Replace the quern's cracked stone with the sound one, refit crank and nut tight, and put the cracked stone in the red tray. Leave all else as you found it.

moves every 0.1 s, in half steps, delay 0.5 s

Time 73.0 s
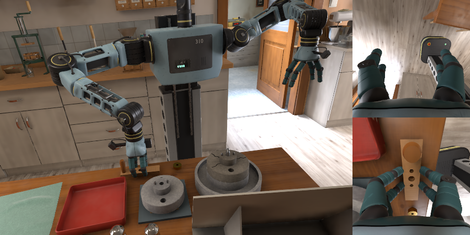C526 R459630412500600500491500600028t519479630i519523631m481523631r481478631e399542446 L621574466500600500404500473112t519566631i519434631m481434631r481566631e626510542

R500498500
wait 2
Rt500507498i500488497m500489497r500511497
R499496502t500499500i500499500m500501500r500501500
Rt500498500i500502500m500502500r500498500
R501490503t500496500i500504500m500504500r500496500
R501472503t500491500i500509500m500509500r500490500
R504446500t500491500i500509500r500490500
R518414497i500505500m500505500r500493500
R539392491i500502500r500497500
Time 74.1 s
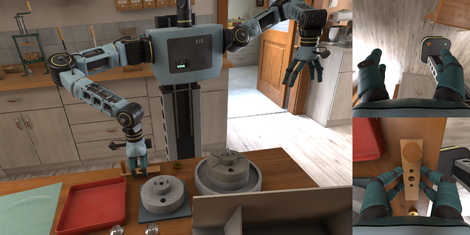C526 R459630412500600500491500600031t518477631i519524631m481524631r481477631e399542446 L621574466500600500404500473112t519566631i519434631m481434631r481566631e626510542

R567386483
R594392478
R616406473e582466417
R630418470e599462413
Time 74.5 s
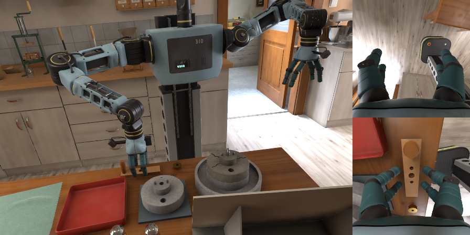C526 R460626412500600499491501600045t519470631i519531631m481531631r481470631e398542447 L621574466500600500404500473112t519566631i519434631m481434631r481566631e626510542

R638430468e613460417
R641438468
R643444467
R644446465
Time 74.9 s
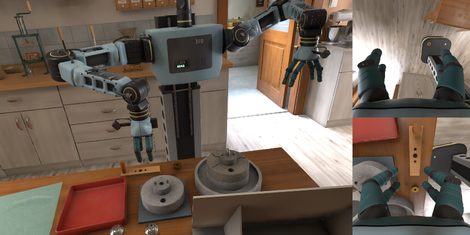C526 R472606409500600499491501600050t519467631i519533631m481533631r481467631e405536439 L621574466500600500404500473112t519566631i519434631m481434631r481566631e626510542

R646454466
R646464466
R638490468e642496487
R621518472
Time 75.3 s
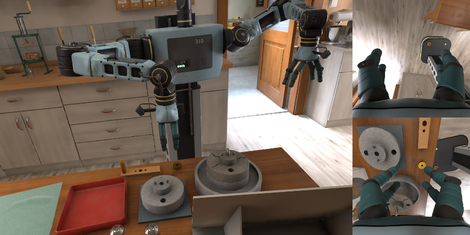C526 R492595404499600500491500600050t519467631i519533631m481533631r481467631e420531428 L621574466500600500404500473112t519566631i519434631m481434631r481566631e626510542

R581542480
R541550490
R512540496
hold
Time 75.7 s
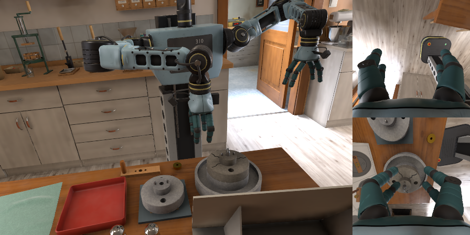C526 R517587397499600501491499600050t519467631i519533631m481533631r481467631e444529420 L622574466500600500404500473112t519566631i519434631m481434631r481566631e626510542

hold
hold
hold
hold
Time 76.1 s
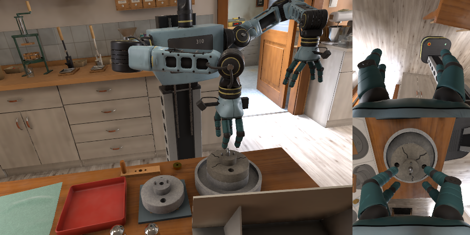C526 R534593394499600501491499600050t519467631i519533631m481533631r481467631e462532420 L622574466500600500404500473112t519566631i519434631m481434631r481566631e626510542

hold
hold
R494498501
hold
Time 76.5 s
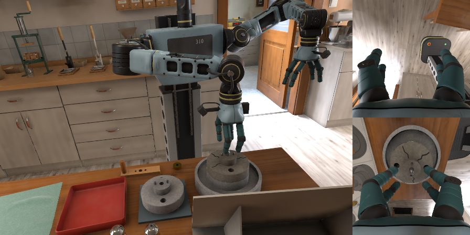C526 R534594393500600500491500600050t519467631i519533631m481533631r481467631e462532420 L621574466500600500404500473112t519566631i519434631m481434631r481566631e626510542

hold
hold
R496520502
R493542503
R493556503
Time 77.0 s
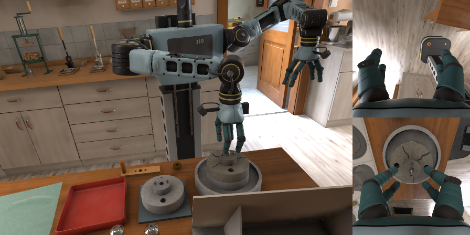C526 R534594393500600500491500600050t519467631i519533631m481533631r481467631e462532420 L622574466500600500404500473112t519566631i519434631m481434631r481566631e626510542

R494554501
R497546501
R499536502
R499522502
hold
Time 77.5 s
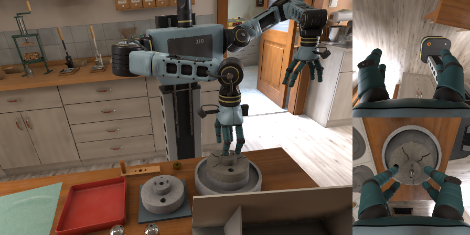C526 R533597393500600500491500600050t519467631i519533631m481533631r481467631e462534420 L622574466500600500404500473112t519566631i519434631m481434631r481566631e626510542

hold
hold
Rt500505500i500495500m500495500r500505500
hold
